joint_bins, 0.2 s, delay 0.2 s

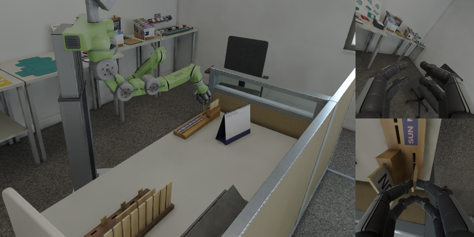R joints -26 33 43 26 24 -91 -83, 697 92 107, 42 15 -90, -68 70 -20, 0, tips 18 -7 147, 18 9 148, -18 4 146, -18 -7 146. L joints 7 -21 58 97 72 105 -43, 422 484 331, 11 98 -15, 82 0 58, 20, tips 19 18 147, 18 -18 147, -18 -18 147, -18 18 147. Torso joints 617. Base. Camera 230 -1612 939, 14 86 -48, 99 -14 4

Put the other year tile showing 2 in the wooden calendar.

128 130 126 127 127 130 127 0 128 128 128 128 128 128 128 128 128 128 128 128 128 128 128 128 128 128 128 40 128 128 128 128 128 128 128 128 128 128 128 128 128 128 128 128
